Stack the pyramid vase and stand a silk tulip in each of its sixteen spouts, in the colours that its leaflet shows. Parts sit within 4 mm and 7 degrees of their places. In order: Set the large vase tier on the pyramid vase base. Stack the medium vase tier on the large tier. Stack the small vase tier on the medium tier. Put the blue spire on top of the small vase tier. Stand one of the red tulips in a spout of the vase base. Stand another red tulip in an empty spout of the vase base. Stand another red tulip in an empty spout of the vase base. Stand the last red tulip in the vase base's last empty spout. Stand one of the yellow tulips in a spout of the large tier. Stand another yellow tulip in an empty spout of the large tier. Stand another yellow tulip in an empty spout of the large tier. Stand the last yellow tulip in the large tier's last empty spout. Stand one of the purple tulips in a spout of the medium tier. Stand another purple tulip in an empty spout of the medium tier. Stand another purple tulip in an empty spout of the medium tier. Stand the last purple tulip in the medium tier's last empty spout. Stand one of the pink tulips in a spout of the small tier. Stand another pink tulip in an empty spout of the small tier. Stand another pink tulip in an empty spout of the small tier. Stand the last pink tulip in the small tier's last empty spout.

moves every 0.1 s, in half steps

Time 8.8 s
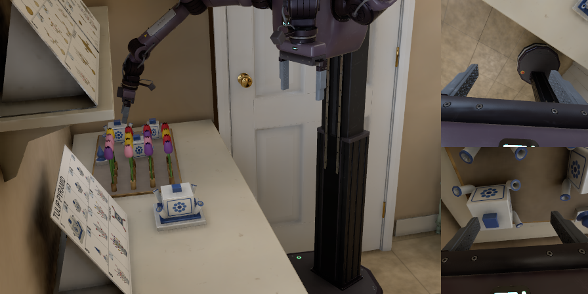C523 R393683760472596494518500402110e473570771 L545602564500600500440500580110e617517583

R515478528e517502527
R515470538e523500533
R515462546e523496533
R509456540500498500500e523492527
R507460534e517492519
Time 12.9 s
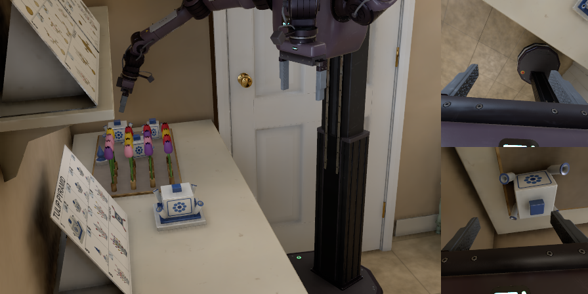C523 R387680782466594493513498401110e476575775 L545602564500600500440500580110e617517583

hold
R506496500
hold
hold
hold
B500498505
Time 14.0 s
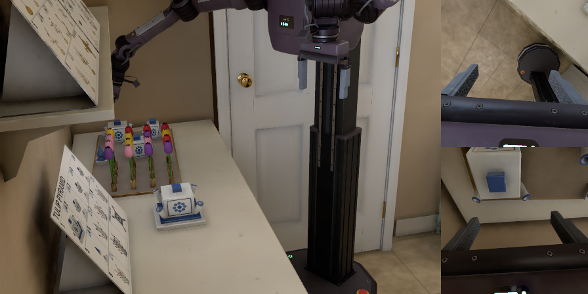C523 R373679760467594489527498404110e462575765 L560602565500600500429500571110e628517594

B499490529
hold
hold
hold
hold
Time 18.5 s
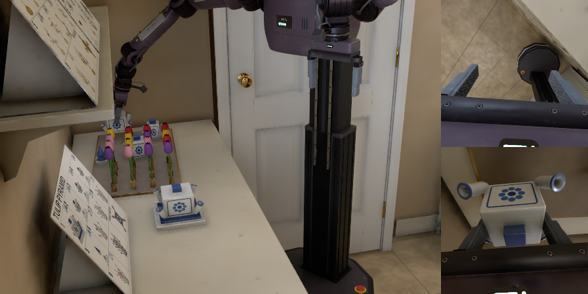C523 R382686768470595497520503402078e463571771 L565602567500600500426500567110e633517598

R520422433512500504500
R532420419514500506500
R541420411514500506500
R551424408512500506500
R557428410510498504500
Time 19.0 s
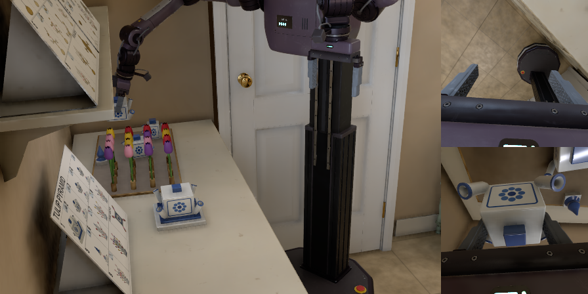C523 R391665746466593509519516403078e468562778 L565602566500600500426500567110e632517598

R561434410510494502500
R565438408510488498500
R567442408510480494500
R565448412508476492500
R562454420508476492500
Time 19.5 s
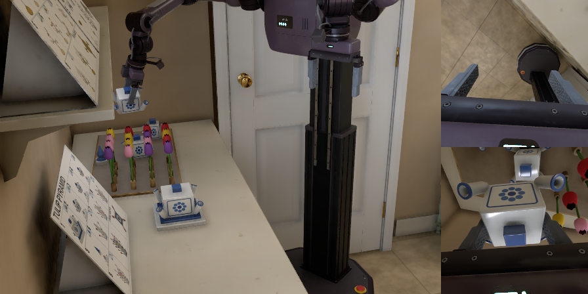C523 R408649722467593513533524409078e465563775 L565602566500600500426500567110e632517598

R554464432506478492500
R546472445504480494500e477502469
R539480455502484494500e481492471 Le494496498
R531482463502486496500e481484471 Le494498500
R527482467502488496500e483480471 Le492500500
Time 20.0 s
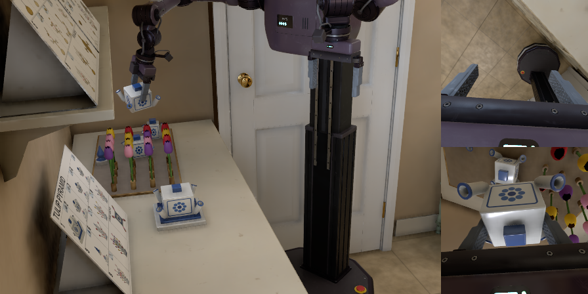C523 R419643707470595511550525417078e460562768 L566602566500600500426500567110e632516598

R529480463502486496500e483474469 Le492500498
R533478457502484494500e483472465
R540476447502478494500e481472457
R550476434502472492500e478470447
R559474416500464488500e478466437
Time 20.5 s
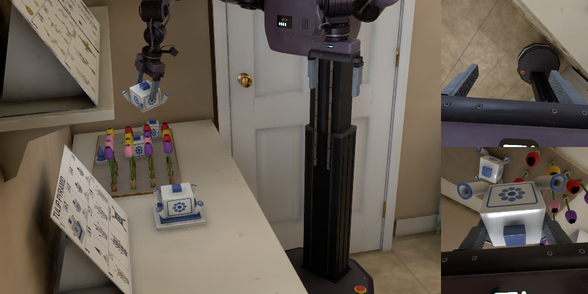C523 R429638694475596508566523429078e456555759 L565602567500600500426500567110e632516598

R569476400498456486500e480458425
R573482394498452486500e481464419
R571490390496450486500e485472414
R567504386492448486500
R561516386488448488500
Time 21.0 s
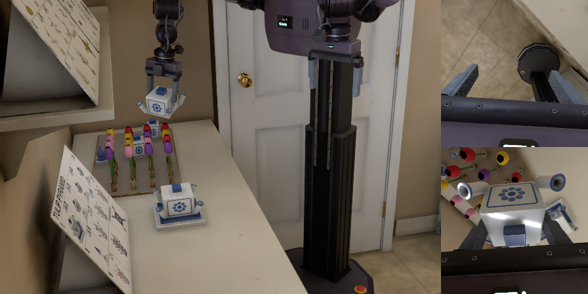C523 R447636664487599495594511466078e451547738 L566602566500600500426500567110e632517599

R553532386484448488500
R545546391482450491500
R535562399480456493500
R525576407480460493500
R514586428484472494500
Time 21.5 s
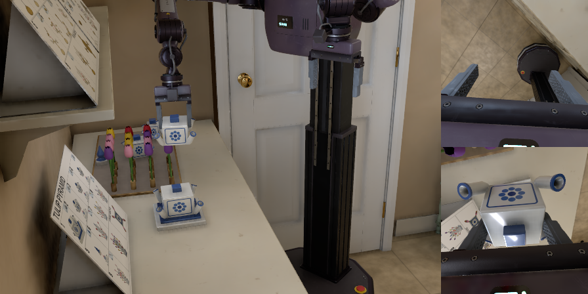C523 R458651635502597477599500510078e451555719 L566602566500600500426500567110e633517599

R506588448488484498500
R501578468492492500500e509544460 Le492500496
R500562486494498500500e507536470
R498538496e505522482
R498520502
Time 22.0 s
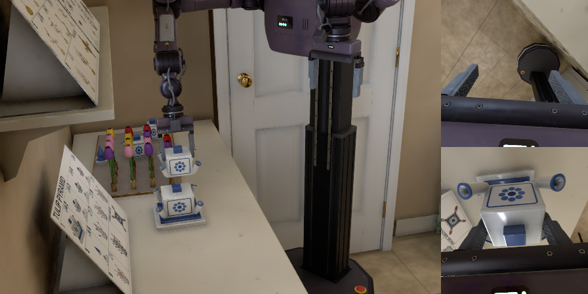C523 R459671626506596472598500518078e452565710 L566602566500600500426500567110e633517599

R498506502
hold
hold
hold
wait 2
R498496504
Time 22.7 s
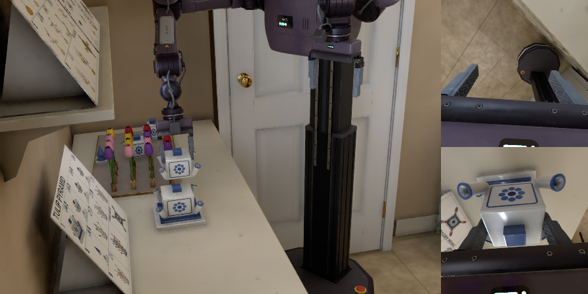C523 R459672626505596472598500518078e452566710 L566602566500600500426500567110e633517598

hold
R498496504
hold
hold
R508490496
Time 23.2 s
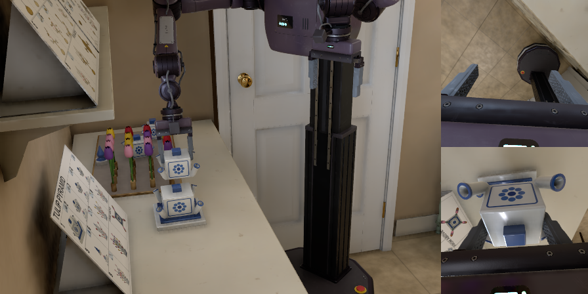C523 R458672626505596472598500518078e452566710 L566602566500600500426500567110e633517598

R516484486500500498500
R523480475498498498500
R527484473
R529494475500498500500
R525502479500498500500
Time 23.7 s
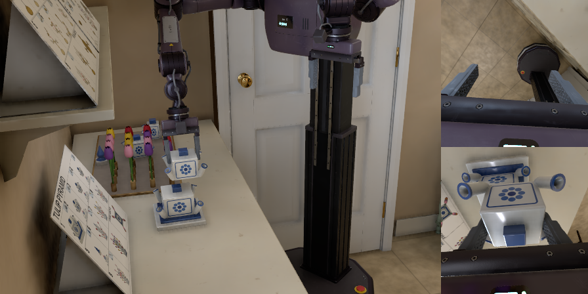C523 R465670618507596471598499519078e454566705 L566602566500600500426500567110e633517598

R518506487
R510504496
R504500502
hold
hold
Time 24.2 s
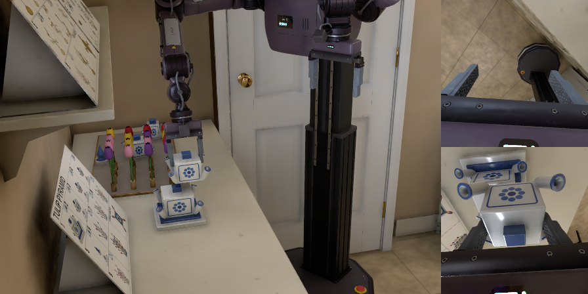C523 R467671617507596471598499520078e455567702 L566602566500600500426500567110e633517598

hold
R492498494
R480498487
R469500479500498500500
R465502475
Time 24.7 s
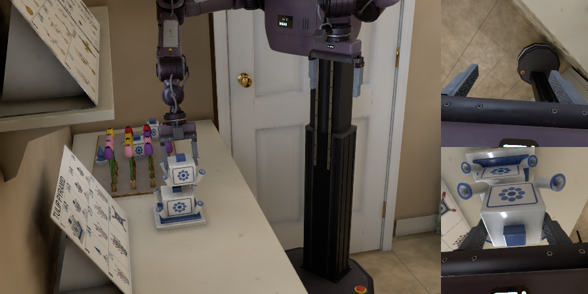C523 R461672613507596472598499521078e456568699 L566602566500600500426500567110e633517598

R471504481e513506470
R484506488e511506476
R494508496e510508484
R498512502
R500516506
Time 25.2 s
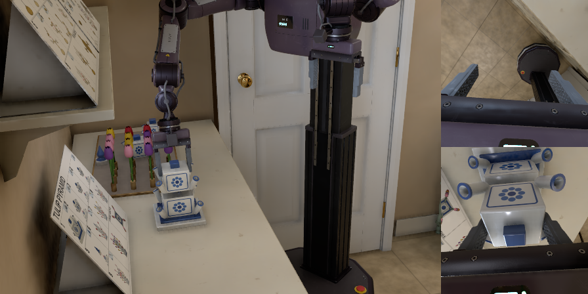C523 R458676610507596472598499521078e459570695 L566602566500600500426500567110e633517599

R500516504
R500512502
R500508504
R502502504
hold
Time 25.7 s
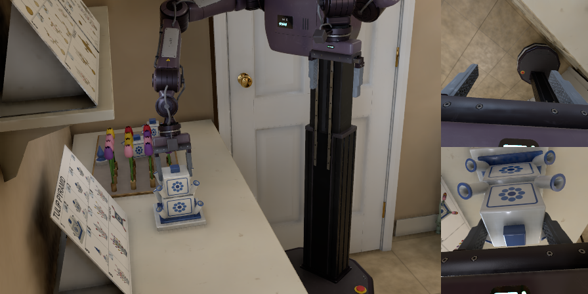C523 R458679610507596471598499521078e459572694 L566602566500600500426500567110e633517598

hold
hold
R500500504500500500518
hold
hold
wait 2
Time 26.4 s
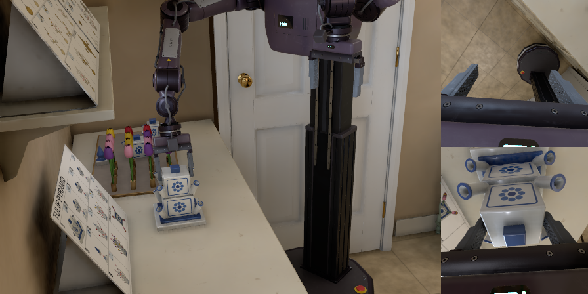C523 R458679610507596471598499520092e459572694 L566602566500600500426500567110e633517598

hold
hold
hold
R502488504
R500474504
R500460504
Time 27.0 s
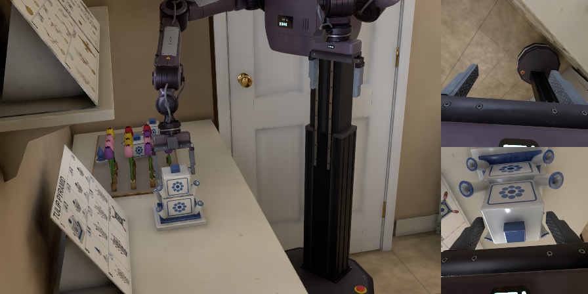C523 R458677610507596472598499520096e459571695 L566602566500600500426500567110e633517598

R502452508
R505450522502500502500
R507456542504500504500e485466522
R510462572510500506500e483462537
R517462602516498508500e480460551
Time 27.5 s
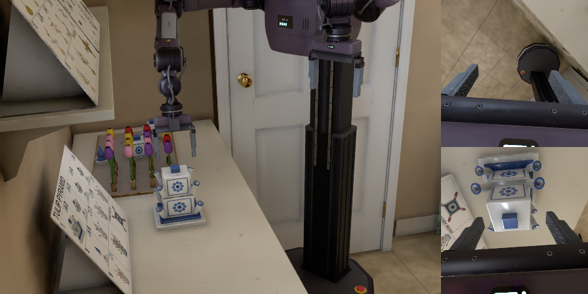C523 R459665619504597475598501520096e454562703 L566602566500600500426500567110e633516598

R518464624520496509497e484464555
R512468636526494509500e488464552
R500472636526492507500e490468556
R486478638526492507500e492474562
R472486637522494505500e494486572
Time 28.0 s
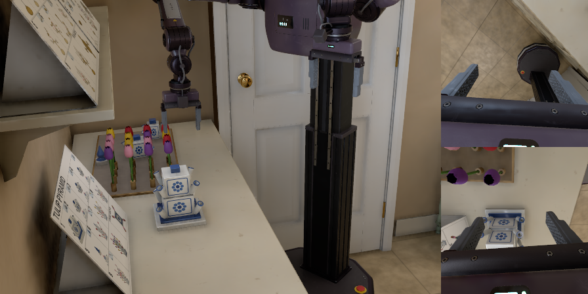C523 R461656655496600497596505527093e450552721 L566602566500600500426500567110e633517598

R458492631518494503500e498490580
R446500628514494502500
R438506620510496500500
R429514614506498500500e515528600
R423522608502498500500
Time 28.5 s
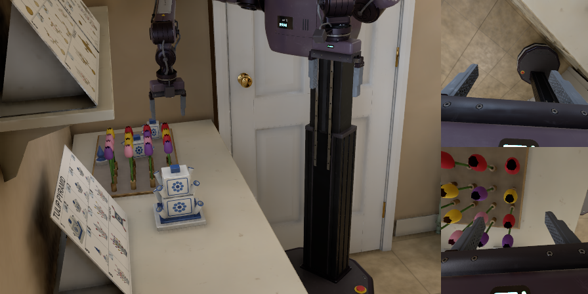C523 R445657688495600507595503531093e452554749 L566602566500600500426500567110e633517599

R421528602500500498500
R419532597496500496500
R419538593494500496500
R419544589494500498500
R424550580496500498500
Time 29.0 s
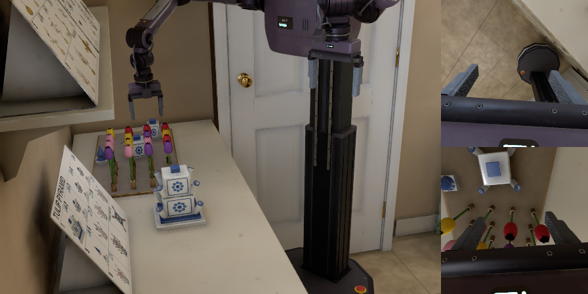C523 R422668715498600503595500532093e459561766 L566602567500600500426500567110e632517599

R434552566496500498500e496520490 Le494498496
R449550548496500500500
R469546533
R483534517498500500500
R494522508
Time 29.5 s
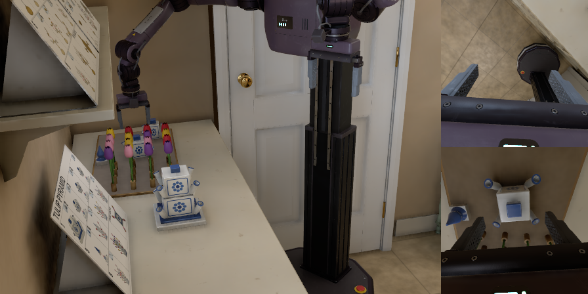C523 R409681727501600500595499532093e457565762 L565602566500600500426500567110e632517598

R500510502
hold
hold
R504498500
hold
R504498498
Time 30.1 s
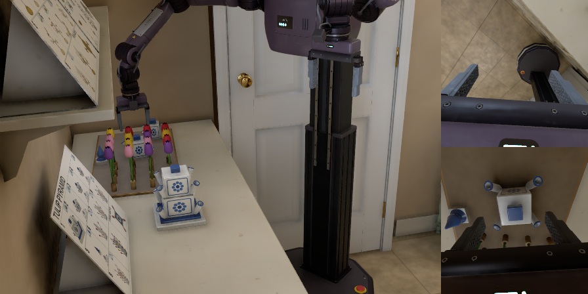C523 R409683727500600500595500531093e457566761 L566602567500600500426500567110e632517598

R506498498
R506498498
hold
hold
R502510500
R502524498
